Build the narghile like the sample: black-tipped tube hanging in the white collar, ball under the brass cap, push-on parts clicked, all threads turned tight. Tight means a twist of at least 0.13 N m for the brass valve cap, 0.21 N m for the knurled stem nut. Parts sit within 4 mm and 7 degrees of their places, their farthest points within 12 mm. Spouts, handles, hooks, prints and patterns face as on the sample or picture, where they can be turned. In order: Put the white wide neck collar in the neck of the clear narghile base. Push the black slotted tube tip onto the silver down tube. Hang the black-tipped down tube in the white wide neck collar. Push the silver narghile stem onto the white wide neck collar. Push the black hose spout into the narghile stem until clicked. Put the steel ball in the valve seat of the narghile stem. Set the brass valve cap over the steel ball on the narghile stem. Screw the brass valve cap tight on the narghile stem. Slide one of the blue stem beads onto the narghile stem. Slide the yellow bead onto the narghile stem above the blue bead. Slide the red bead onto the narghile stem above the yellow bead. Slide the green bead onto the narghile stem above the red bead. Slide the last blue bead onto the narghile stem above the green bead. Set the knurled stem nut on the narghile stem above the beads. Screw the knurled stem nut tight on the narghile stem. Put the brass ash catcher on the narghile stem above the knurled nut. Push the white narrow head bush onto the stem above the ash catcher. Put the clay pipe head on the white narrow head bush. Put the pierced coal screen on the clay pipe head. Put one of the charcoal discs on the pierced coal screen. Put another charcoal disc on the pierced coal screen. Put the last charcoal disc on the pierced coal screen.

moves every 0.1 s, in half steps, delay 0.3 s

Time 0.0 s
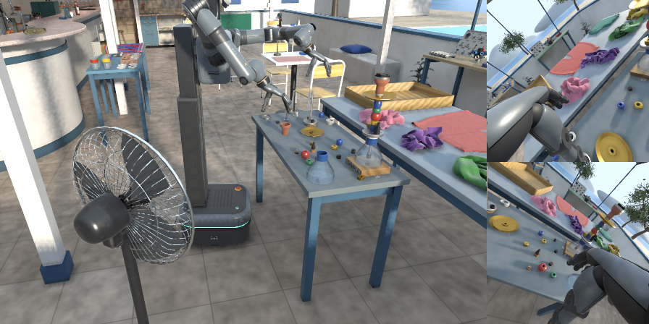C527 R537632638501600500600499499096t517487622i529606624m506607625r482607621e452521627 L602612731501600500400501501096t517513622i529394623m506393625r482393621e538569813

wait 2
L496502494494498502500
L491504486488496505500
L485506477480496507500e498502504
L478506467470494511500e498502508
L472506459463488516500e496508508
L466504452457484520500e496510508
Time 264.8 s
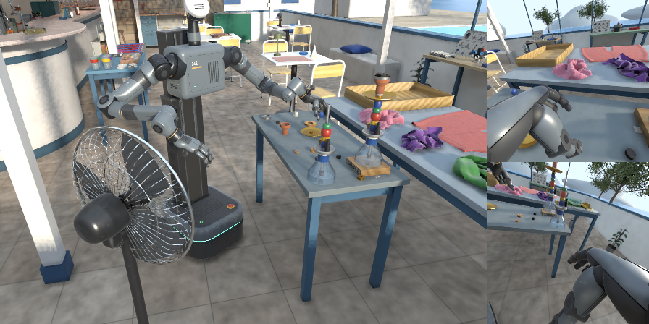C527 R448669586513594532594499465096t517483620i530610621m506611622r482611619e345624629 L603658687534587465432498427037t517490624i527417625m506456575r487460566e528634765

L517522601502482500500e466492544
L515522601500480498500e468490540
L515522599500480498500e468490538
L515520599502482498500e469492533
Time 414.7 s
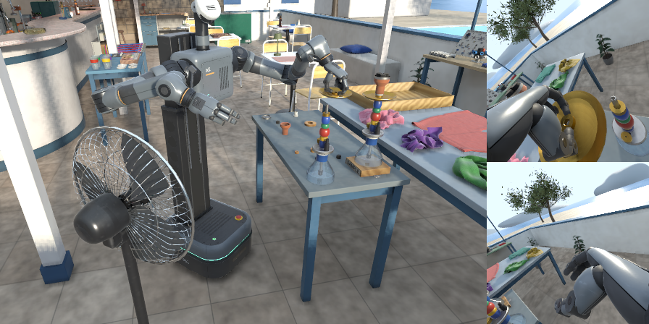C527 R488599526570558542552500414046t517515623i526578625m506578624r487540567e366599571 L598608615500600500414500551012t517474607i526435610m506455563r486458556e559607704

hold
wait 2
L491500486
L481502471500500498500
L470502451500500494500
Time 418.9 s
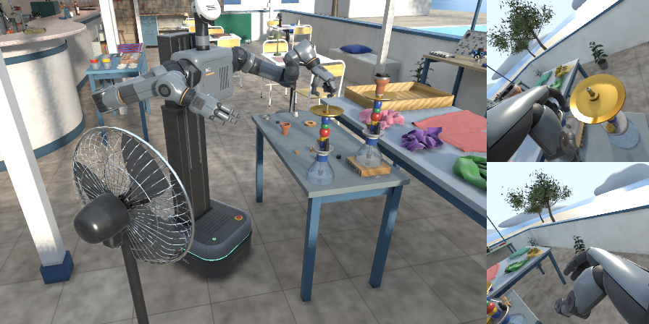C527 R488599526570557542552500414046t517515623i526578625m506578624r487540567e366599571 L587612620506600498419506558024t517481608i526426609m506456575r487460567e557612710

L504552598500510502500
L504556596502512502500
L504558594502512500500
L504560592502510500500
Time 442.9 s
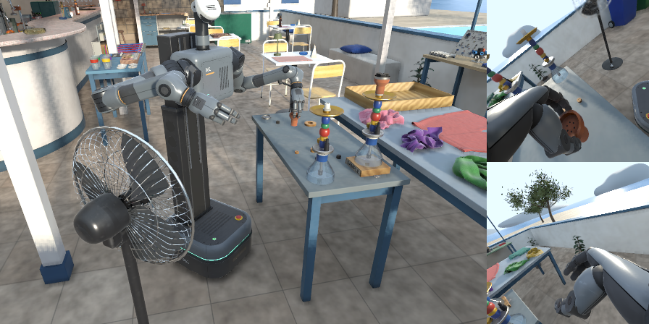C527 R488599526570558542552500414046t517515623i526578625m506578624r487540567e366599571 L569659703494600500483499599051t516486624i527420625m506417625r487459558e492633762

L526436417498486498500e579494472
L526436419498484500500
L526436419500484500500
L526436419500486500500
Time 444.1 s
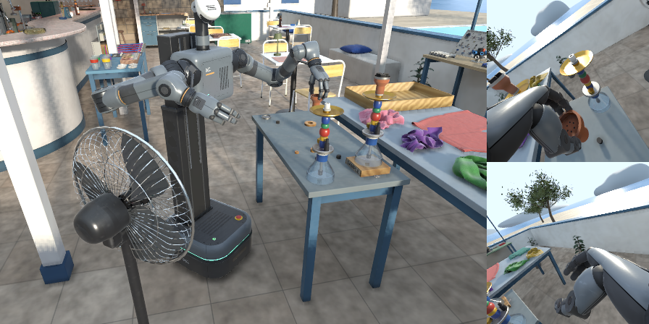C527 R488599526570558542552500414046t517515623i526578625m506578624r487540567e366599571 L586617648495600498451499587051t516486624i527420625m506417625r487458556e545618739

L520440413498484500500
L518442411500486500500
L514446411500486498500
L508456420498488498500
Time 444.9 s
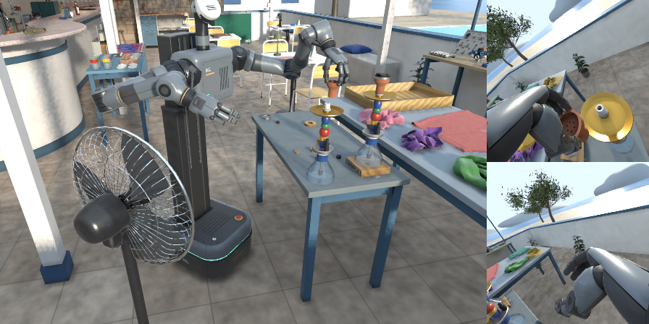C527 R489599525570558542552500414046t517515623i526578625m506578624r487540567e366599571 L594592610496600497433499574051t517486624i527419625m506417625r486457556e562598701

L498500498500500498500
hold
hold
hold
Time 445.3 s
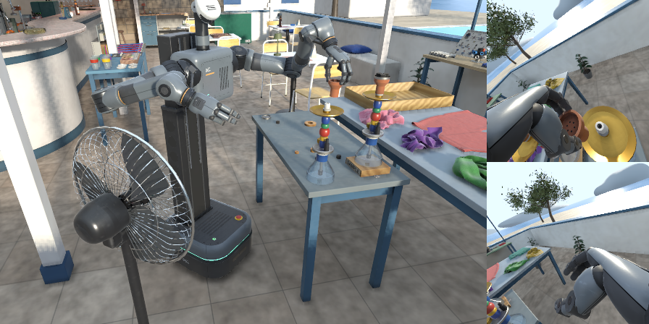C527 R488599525570558542552500414046t517515623i526578625m506578624r487540567e366599571 L593589602496600497430500572051t517486624i527419625m506417625r486457556e562595693

hold
hold
L487500487
L473504473502500498500
L462506466502500496500
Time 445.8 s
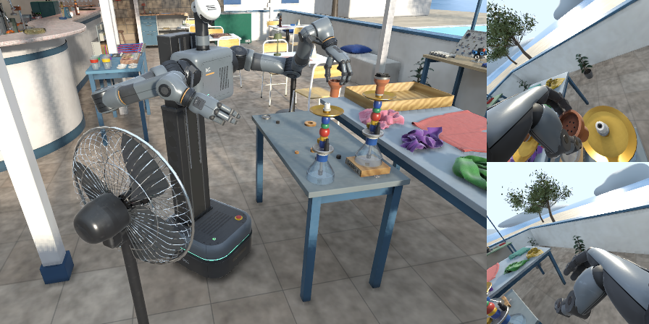C527 R489599526570557542552500414046t517515623i526578625m506578624r487540567e366599571 L593589602497600497430500572051t517486624i527419625m506417625r486457556e562595693

L460510464502500496500
L473514475
L487518489
L496520498
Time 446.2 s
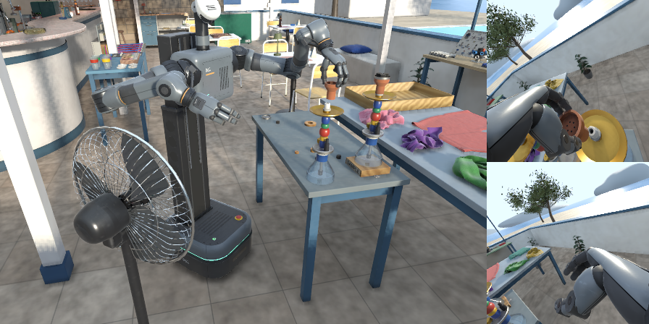C527 R489599526570557542552500414046t517515623i526578625m506578624r487540567e366599571 L587591597498600498430501571051t517486624i527419625m506417625r486457556e561595690

L500520502
L500524502
L498530500
L500538500502500502500
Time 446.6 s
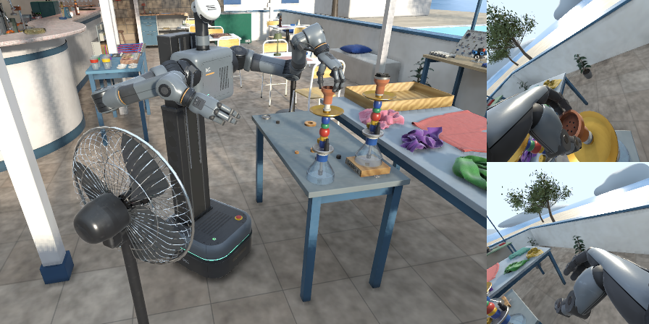C527 R489599526570558542552500414046t517515623i526578625m506578624r487540567e366599571 L585595594499600498430501571051t517486624i527419625m506417625r486457556e560597688

L502544502504500504500
L500542502504500504500
L498544502506500506500t504456486i498523496
L500544500506500506500
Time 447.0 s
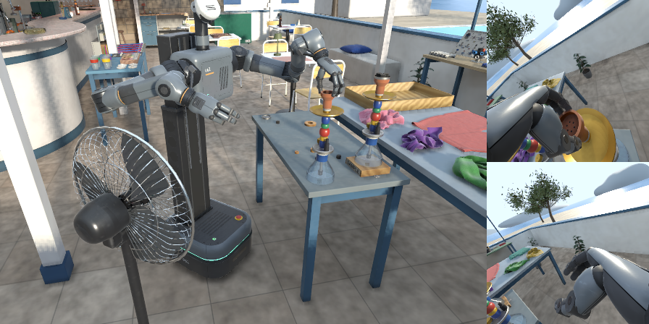C527 R488599526570557542552500414046t517515623i526578625m506578624r487540567e366599571 L585600594499600498430501571051t517486624i527419625m506417624r486457556e560600690

L504542500
hold
hold
L502540502
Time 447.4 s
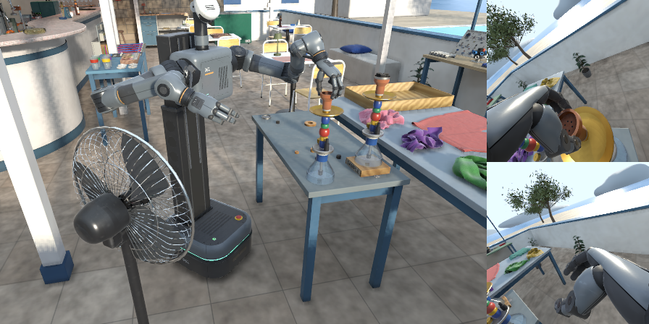C527 R488599526570557542552500414046t517515623i526578625m506578624r487540567e366599571 L584601594499600498430500571051t516485623i527419625m506416624r486457556e560602690

L504544502
L504544502
hold
hold
L506530500504500504500
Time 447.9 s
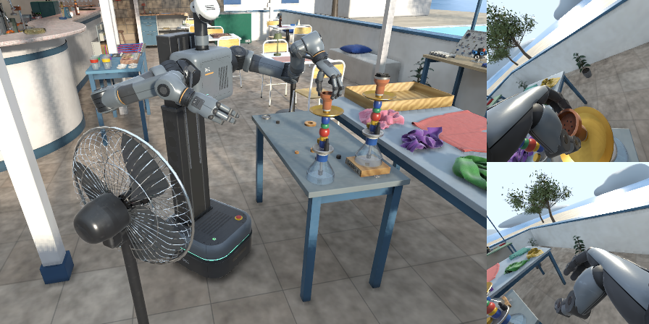C527 R488599526570557542552500414046t517515623i526578625m506578624r487540567e366599571 L584602594499600498430501571051t516485623i527420625m506416624r486457556e560602690

L506518500
L506508500502500502500
L504500500500500500500t503467491i499517497m500518496
L504500502t501488499i500506500m500506500
Lt500501500i500499500m500499500
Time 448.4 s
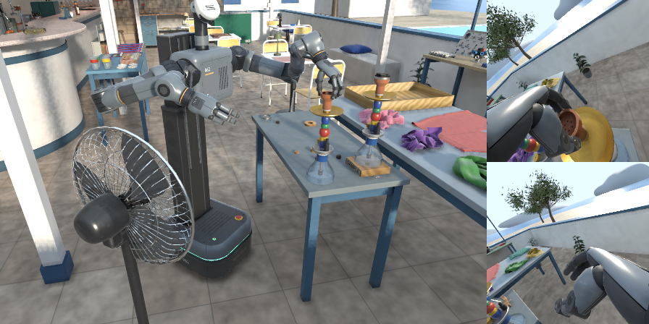C527 R488599526570557542552500414046t517515623i526578625m506578624r487540567e366599571 L584602594499600498430501571051t516485623i527420625m506416624r486457556e560602690

L502500502i500498500
Lt500501500i500498500m500498500
Lt500501500i500498500m500498500
Lt500505500i501495500m500494500r500501502
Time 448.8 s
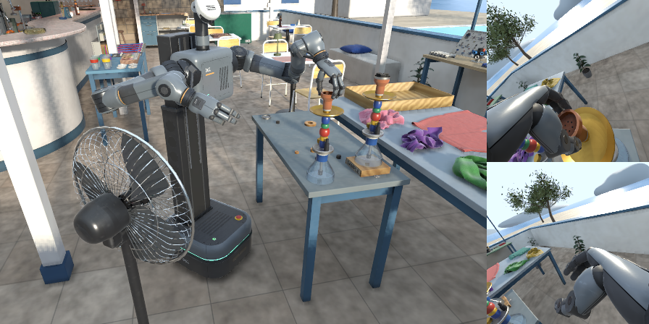C527 R488599526570557542552500414046t517515623i526578625m506578624r487540567e366599571 L585601594499600498430501571053t516487624i527419625m506416624r486457556e560602690

Lt500513499i501489500m500489500r500501505
Lt500510500i501491500m500492500r500503506
Lt500505500i500496500m500497500r500502506
L500498500t500499500i500502500m500502500r500501505
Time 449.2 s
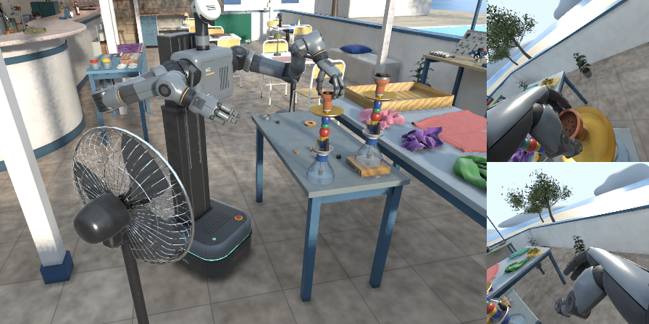C527 R489599526570557542552500414046t517515623i526578625m506578624r487540567e366599571 L585601594499600498430501571062t517491624i527414625m506411624r487458557e560602690

L500482500m500504500r500500504
L502468504500498500500m500504500
L515464525
L528472553502498502500
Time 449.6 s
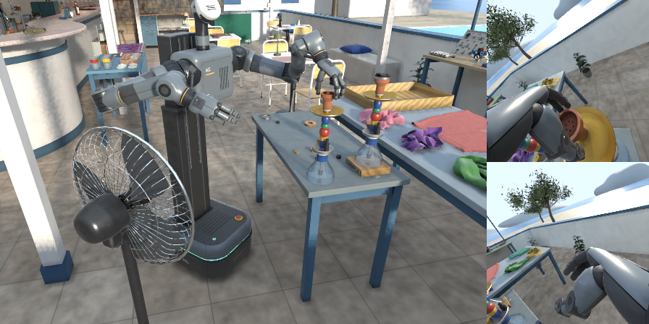C527 R489599526570557542552500414046t517515623i526578625m506578624r487540567e366599571 L585601594499600498430501571074t517498623i528409625m506406624r487460565e560601690

L538498576502498502500
L538526590502496502500
L532542593e496526584
L526548591502498502500
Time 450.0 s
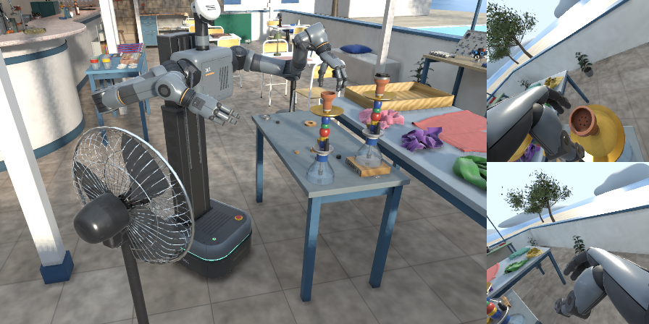C527 R488599525570557542552500414046t517515623i526578625m506578624r487540567e366599571 L589594602498600499429500570071t517497623i528410625m506409624r487460566e561599692

L518554589502500504500
L512558588502500502500
L508560588502500502500
L504560588502502502500
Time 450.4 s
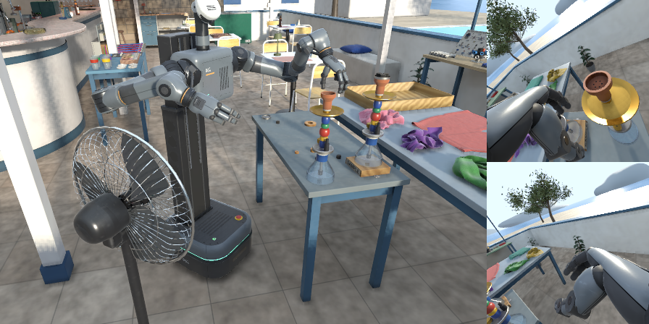C527 R489599526570557542552500414046t517515623i526578625m506578624r487540567e366599571 L595602620497600500428498569071t517497623i528410625m506409624r487460566e560604710

L500562586
L494564584502502500500
L490564585502504500500
L486564583
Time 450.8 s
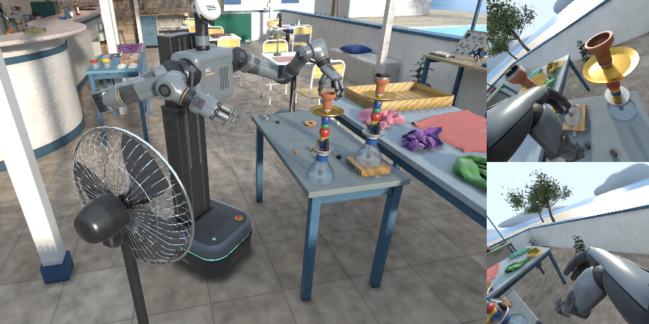C527 R489599526570557542552500414046t517515623i526578625m506578624r487540567e366599571 L597617641496600500428497570071t517497623i528410625m506409624r487460566e552612729

L484564583500504500500
L480564583500506500500
L476564583500506500500
L474564583500506500500
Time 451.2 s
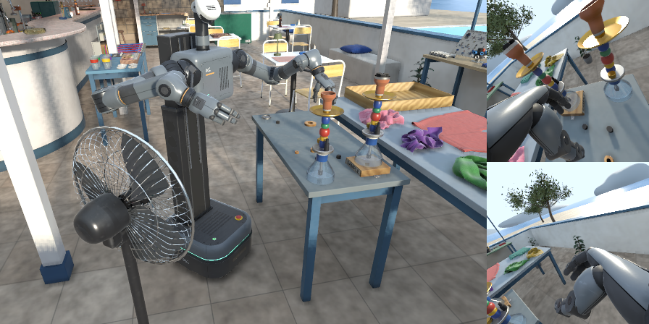C527 R488599526570557542552500414046t517515623i526578625m506578624r487540567e366599571 L595631660496600501430497571071t517497623i528410625m506409624r487460566e539617747

L470562583500506500500
L466558584500508500500
L462556584500508498500
L460552582500508498500
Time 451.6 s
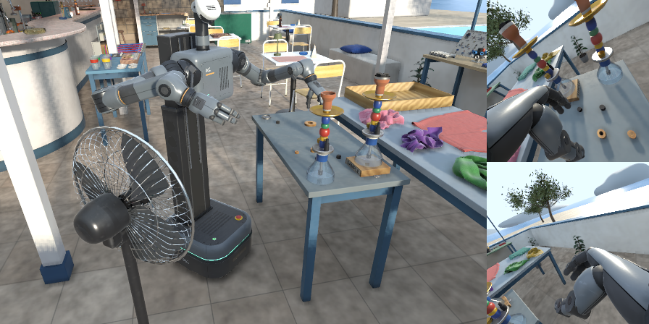C527 R488599526570557542552500414046t517515623i526578625m506578624r487540567e366599571 L590645678497600500433498575071t517497623i528410625m506409624r487460566e521623760

L461542574500508500500
L467530560500508500500
L474520543500506500500
L483512529
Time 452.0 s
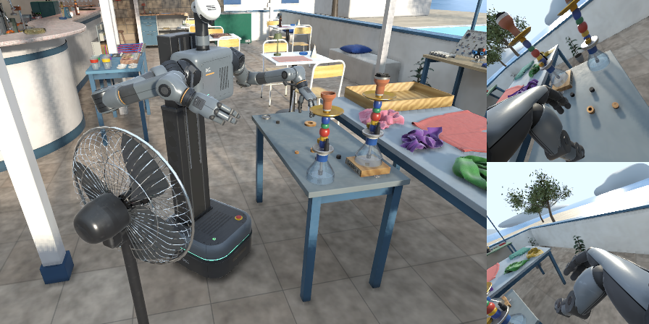C527 R488599526570557542552500414046t517515623i526578625m506578624r487540567e366599571 L582657697498600499438500578071t517497623i528410625m506409624r487460566e499625767

L493506514500502500500
hold
hold
hold
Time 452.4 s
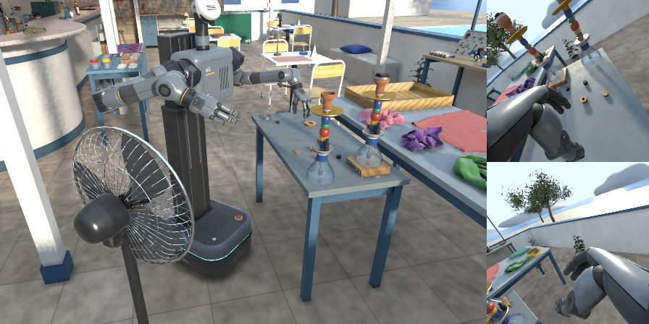C527 R488599526570557542552500414046t517515623i526578625m506578624r487540567e366599571 L577661705499600498441501581071t517497623i528410625m506409624r487460566e488625769

hold
B500500501
B500500510
B500500526
R502500502 L500500502 B500500545
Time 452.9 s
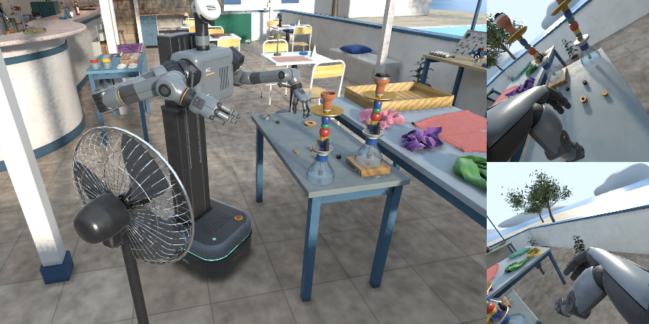C527 R488599526570557542552500414046t517515623i526578625m506578624r487540567e366599571 L577661705499600498441501581071t517497623i528410625m506409624r487460566e487625769

R504500502 B500500558
R504498502 L500502504498498500500 B500500564
B500500562
R500500500 L498500500500500500500 B500500554
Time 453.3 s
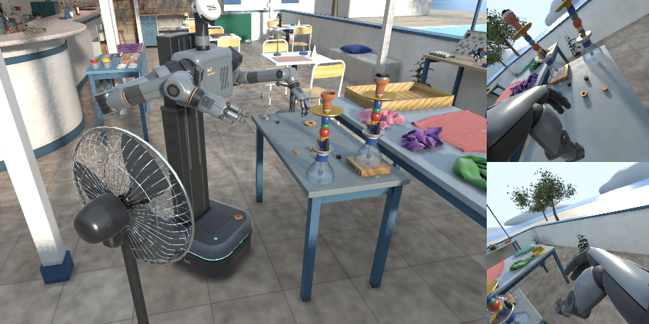C527 R498599529567557547557500418046t517515623i526578625m506578624r487540567e373599566 L574661714499600499436500577071t517497623i528410625m506409624r487460566e480624772

B500500540
R498500498 L500498498 B500500522
hold
R496500498 L502498496
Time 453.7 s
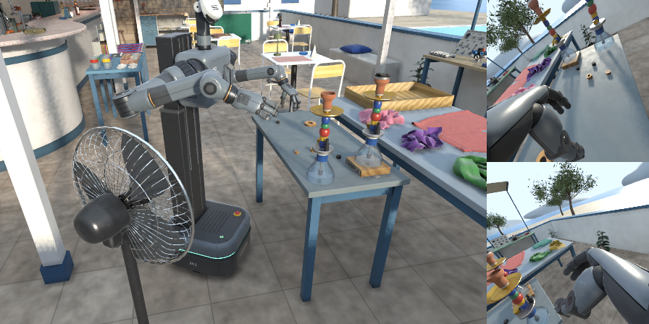C527 R524599542557558558572500430046t517515623i526578625m506578624r487540567e394599555 L563661738499600498422501563071t517497623i528410625m506409624r487460566e460625777

hold
hold
hold
R500500500
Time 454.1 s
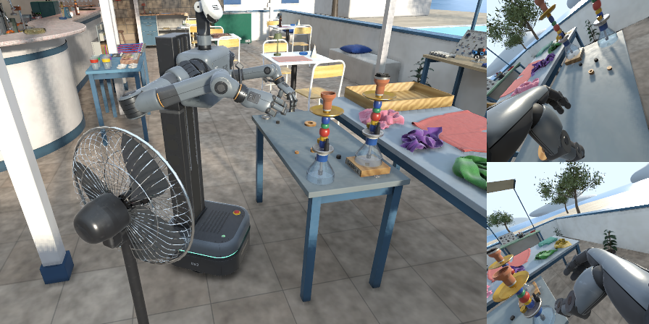C527 R529599546555558561574500433046t517515623i526578625m506578624r487540567e398599553 L560661743499600498420501560071t517497623i528410625m506409624r487460566e456625778

hold
hold
L501508514500502500500t500504500i500495500m500495500
L500518534500506500500t500507500i501492500m500493500
L499528558500510502500m500493500
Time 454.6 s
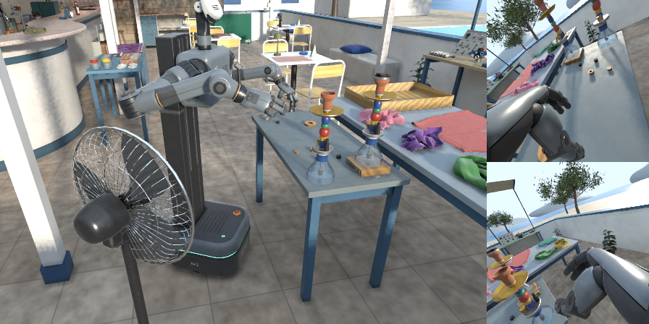C527 R528599545555558561574500433046t517515623i526578625m506578624r487540567e398599554 L561661742499600498420501560071t517497623i528410625m506409624r487460566e457625778

L496536578500514502500
L490538591500516502500
L482538597500518502500
L474536597500518502500
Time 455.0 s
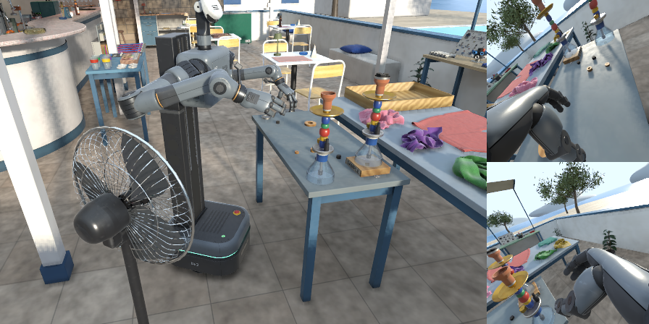C527 R528599545555557561574500433046t517515623i526578625m506578624r487540567e398599554 L561664750499600498423500564083t516503623i528403625m506403625r487460566e456624778

L468532596500516502500
L462528596500516502500
L456526594500518500500
L450526588500518500500
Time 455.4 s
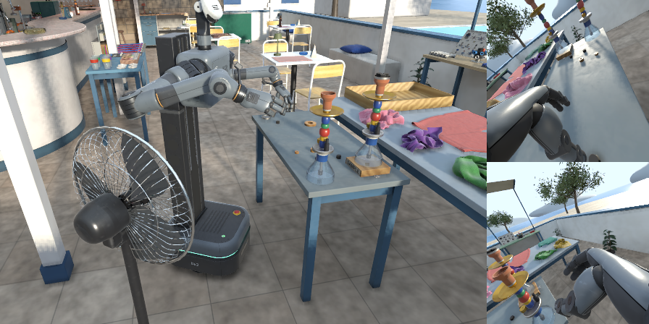C527 R528599545555557561574500433046t517515623i526578625m506578624r487540567e398599554 L557673770497600498432500573086t516504623i528402625m506402624r487460566e456623779

L448528582502516502500
L453530570502514502500
L458532554500512502500
L469528533500508502500
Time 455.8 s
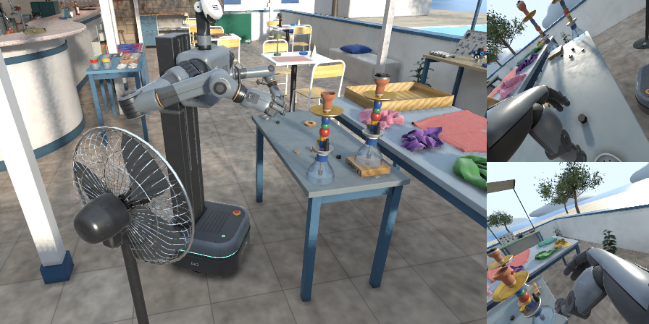C527 R528599545555557561574500433046t517515623i526578625m506578624r487540567e398599554 L547679791497600497442500582086t516504623i528402625m506402624r487460566e457622780

L481522515500506502500
L492512504
hold
L500500500
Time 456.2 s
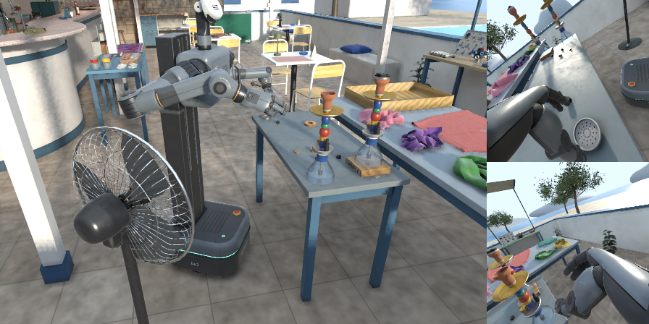C527 R528599545555557561574500433046t517515623i526578625m506578624r487540567e398599554 L538686803496600497450500586086t516504623i528402625m506402624r487460566e458621780

hold
hold
L494514498t500495500i500504500m500505500
L490530496
L490536496i500504500
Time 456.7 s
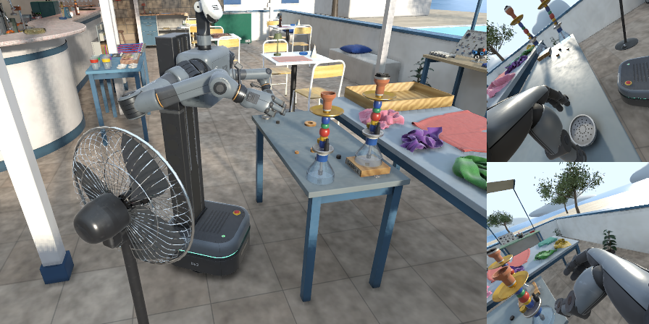C527 R528599545555557561574500433046t517515623i526578625m506578624r487540567e398599554 L537688803495600497451500587086t516504623i528402625m506402624r487460566e459622780

L492536496t500496501i500501500
L494530498t500491501i500503500m500504500r500500498
L498524500t500498500i500503500m500503500r500500501
L500514500t500496500i500501500m500502500r500499500
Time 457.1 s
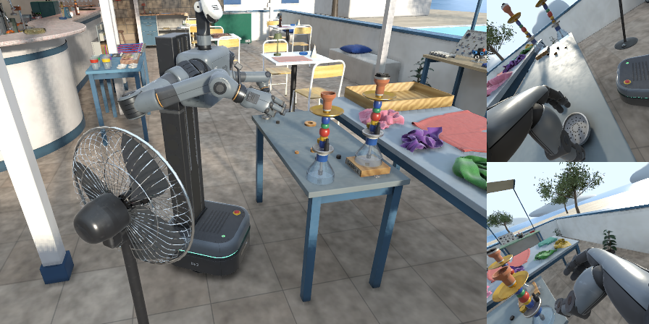C527 R528599545555557561574500433046t517515623i526578625m506578624r487540567e398599554 L535694803495600497451500587076t517499623i528406625m506407624r487460566e459623779

Lt500503499i500501500r500500501
Lt500502500i500501500
hold
Lt500497500i500502500m500503500
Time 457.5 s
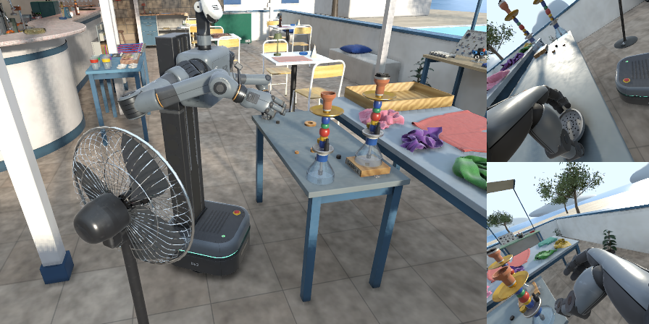C527 R528599545555558561574500433046t517515623i526578625m506578624r487540567e398599554 L535698802495600497451500587069t517494624i528408625m506409625r487459566e460625778

Li500504500m500505500
Lt500496500m500505500
Lt500496500i500504500m500505500
Lt500496500i500504500m500505500
Lt500496500i500504500m500505500
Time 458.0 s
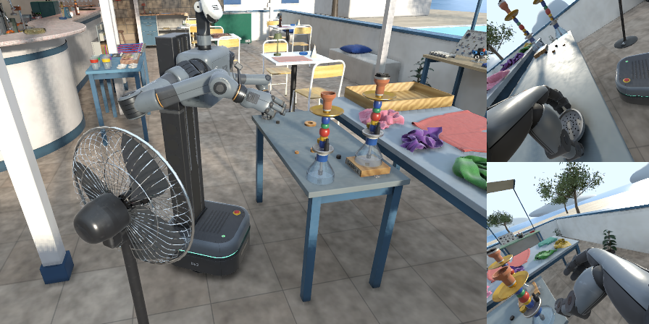C527 R528599545555557561574500433046t517515623i526578625m506578624r487540567e398599554 L535698802495600497451500587065t517494624i527412625m506413625r487460566e460625778

Lt500501500i500504500m500499500
Li500505500m500499500
Li500501500
Lt501494500i500501500m500503500
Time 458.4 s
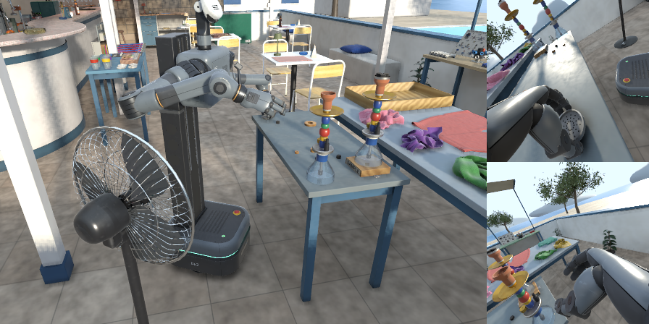C527 R528599545555557561574500433046t517515623i526578625m506578624r487540567e398599554 L535698802495600497451500587059t517492624i527416625m506416625r487460566e460625778

L500496500t501488500i500502500m500506499r500500497
L500482500t501484499i500505500m500508499
L504466496t501486499i500506500r500500497
L517456471500498500500i499507499m500508499r500500497
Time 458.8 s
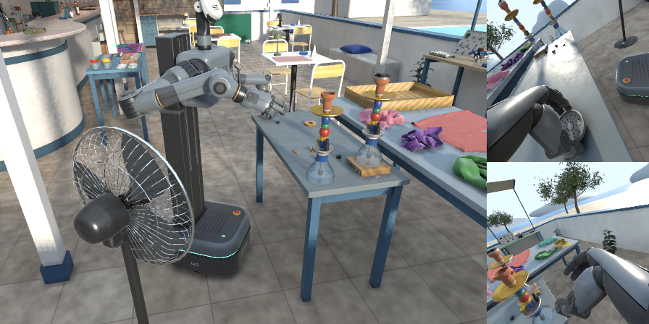C527 R528599545555557561574500433046t517515623i526578625m506578624r487540567e398599554 L535698802495600497451500587059t517492624i527417625m506416625r487460566e460625778

L530454445t500487499r500500497e480488503
L541456426500496500500
L544460416r500500497
L544462410498496498500
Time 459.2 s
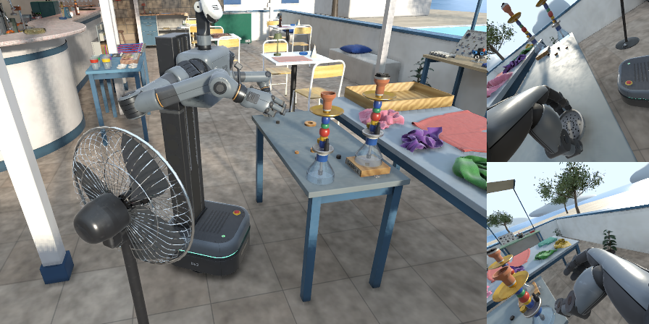C527 R528599545555558561574500433046t517515623i526578625m506578624r487540567e398599554 L537690798495600498450500587057t517490624i527417625m506417625r487460562e457624779

L544462410498496498500
L542460410498496500500r500499498
L540460410500494500500
L538460408
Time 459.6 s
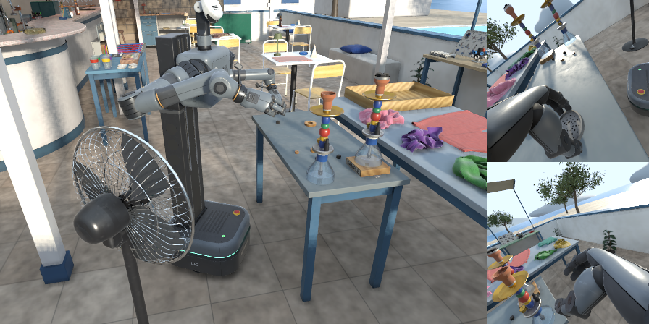C527 R528599545555558561574500433046t517515623i526578625m506578624r487540567e398599554 L546682782495600498448500585056t516490624i527418624m506417625r487460559e455623779

L538458408498496498500r500499499
L536458408498494500500
L536456408500494500500
L534456410500494500500
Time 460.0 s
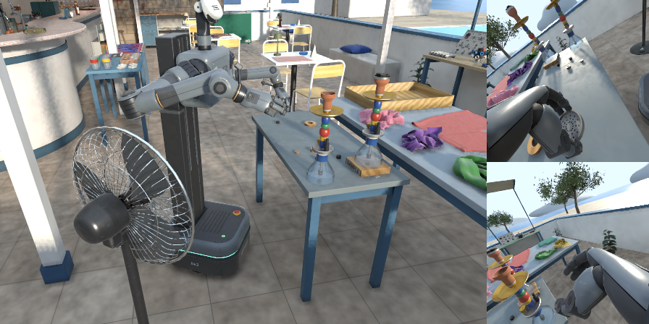C527 R528599545555558561574500433046t517515623i526578625m506578624r487540567e398599554 L556672760495600498445499583056t516490624i527418624m506417625r487459557e458623779

L532456410498494498500
L530454409498494498500
L530454409500494500500
L530452409500494500500
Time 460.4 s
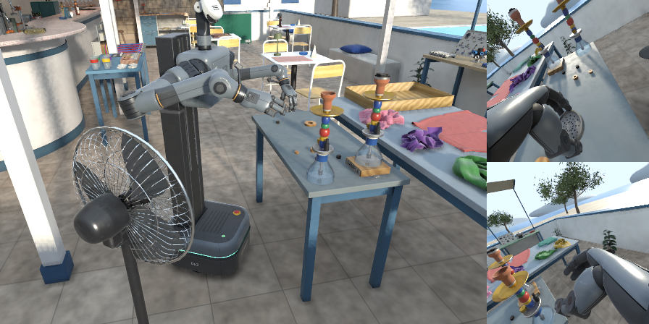C527 R528599545555558561574500433046t517515623i526578625m506578624r487540567e398599554 L563663740495600498441499581056t516490624i527418624m506417625r487458557e466624780

L528452409498494500500
L526452409498494498500
L526452411498494498500
L524450411498494500500
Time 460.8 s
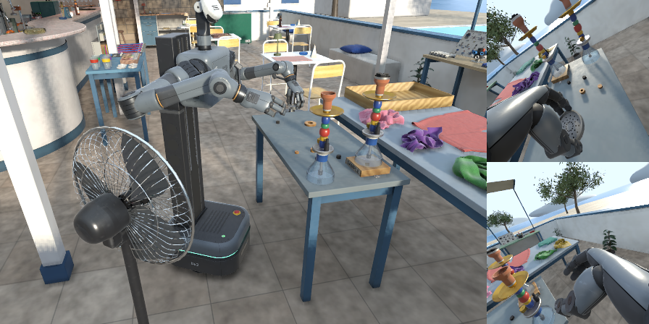C527 R528599545555558561574500433046t517515623i526578625m506578624r487540567e398599554 L570652719496600497437499578056t516490624i527418624m506417625r487458557e479623781

L524450409500492500500
L524450409500492500500
L522448409498492500500
L522448409498492498500
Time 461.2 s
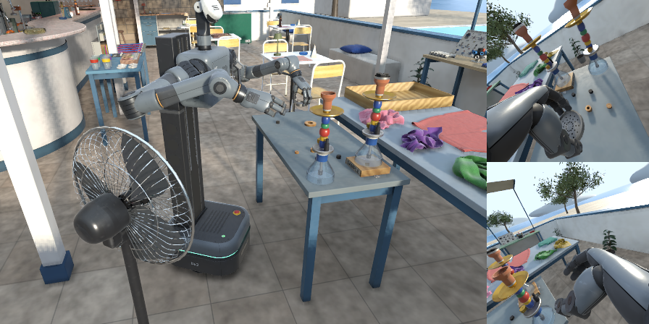C527 R528599545555558561574500433046t517515623i526578625m506578624r487540567e398599554 L575642699496600497434499575056t516490624i527418624m506417625r487458557e496621778

L520448409498492498500
L520446409498492498500
L520446409498492500500
L518446409498494500500
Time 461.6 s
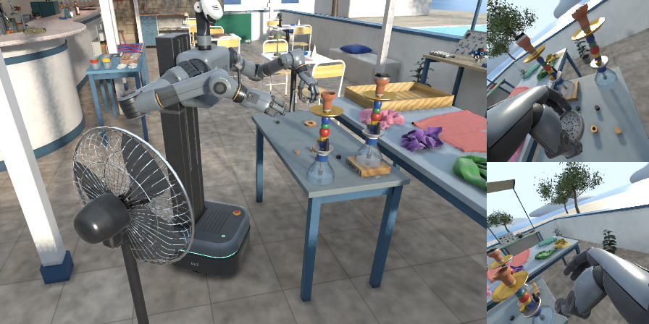C527 R528599545555558561574500433046t517515623i526578625m506578624r487540567e398599554 L580631679496600497429499570056t516490624i527418624m506417625r487458557e516617769

L518446409498492498500
L518446409500492498500
L516446409500492500500
L514446407498492500500
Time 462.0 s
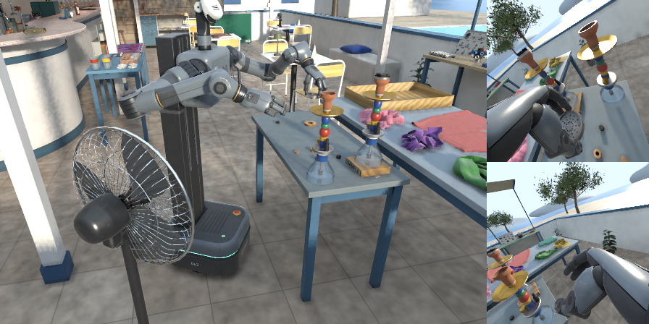C527 R528599545555558561574500433046t517515623i526578625m506578624r487540567e398599554 L584619659496600496425499566056t516490624i527418624m506417625r487458557e534614753

L514448407498490498500
L514448409500490498500
L514448409500492500500t502486499r500499499
L512450407498492500500
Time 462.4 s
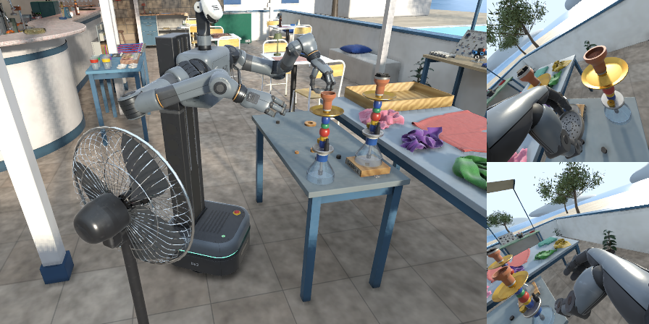C527 R528599545555558561574500433046t517515623i526578625m506578624r487540567e398599554 L587607638496600496421499561056t516490624i527418624m506417625r487458557e546607733

L510454407498490498500
L508462418498490498500
L505470430498492498500
L502484450
